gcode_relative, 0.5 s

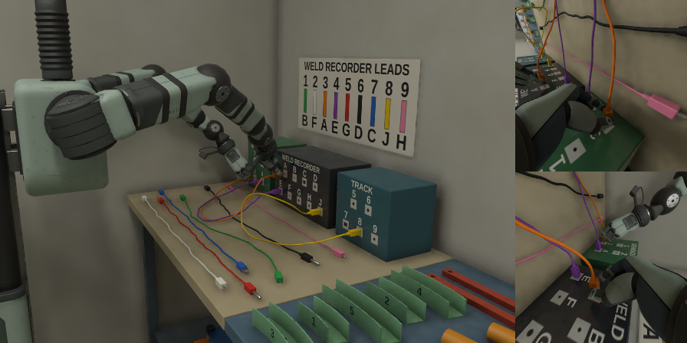R 659 125 108, 64 -2 -77, 2 100 -1, 3, tips 13 28 104, 13 50 106, 6 37 54, -8 36 48. L 654 337 45, 63 22 -74, 2 95 31, 3, tips 13 -28 104, 13 -50 106, 6 -37 54, -9 -36 49. Base. Camera -24 -1123 466, 43 87 -24, 90 -44 0

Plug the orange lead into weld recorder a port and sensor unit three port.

T1 G91 G1 X5.6 Y-1.9 Z0.8 A0.0 B0.0 C0.0 S0.0
T1 M100 (thumb) -0.5 2.8 -0.5
T1 M100 (index) 0.5 -3.0 -1.2
T2 G91 G1 X4.8 Y-0.6 Z0.7 A0.0 B0.0 C0.0 S0.0
T2 M100 (thumb) 0.0 -1.3 -0.2
T2 M100 (index) 0.4 1.7 -0.2
M100 (base) -0.3 0.1 0.0
